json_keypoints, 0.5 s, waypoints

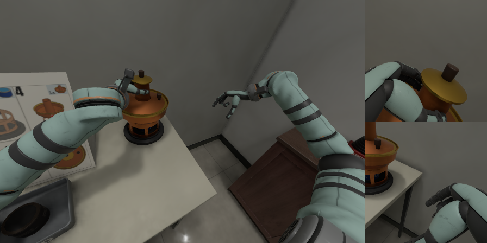R 485 -432 159, -2 47 -88, 100 4 0, 47, tips 13 -1 105, 13 79 106, 6 37 62. L 633 -151 212, 35 -87 -34, -93 -37 0, 44, tips 13 -10 104, 19 -66 106, 2 -67 105. Base. Head -32 26. Camera 235 -51 425, 60 -47 -65, -50 -85 16
{"right": {"points": [487.8, -488.3, 264.5, 451.7, -432.8, 158.9, 518.5, -430.3, 158.6], "thumb": [12.9, -1.2, 104.8], "index": [12.9, 79.5, 105.6], "middle": [5.5, 37.0, 61.9]}, "left": {"points": [590.8, -46.5, 253.5, 603.5, -162.9, 212.1, 662.5, -139.1, 212.2], "thumb": [13.0, -10.3, 104.5], "index": [18.6, -66.3, 105.5], "middle": [2.5, -66.8, 104.8]}, "base": [0.0, 0.0, 0.000], "head": [-0.550, 0.449]}

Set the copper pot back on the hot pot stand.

{"right": {"points": [487.2, -488.1, 264.9, 451.3, -432.6, 159.3, 518.0, -430.1, 159.1], "thumb": [12.9, -0.3, 104.8], "index": [12.9, 79.7, 105.6], "middle": [5.5, 37.0, 61.5]}, "left": {"points": [590.5, -46.3, 247.4, 610.0, -159.9, 206.1, 655.3, -141.7, 206.1], "thumb": [15.4, -28.8, 101.0], "index": [17.3, -54.7, 103.0], "middle": [3.1, -60.2, 103.3]}}
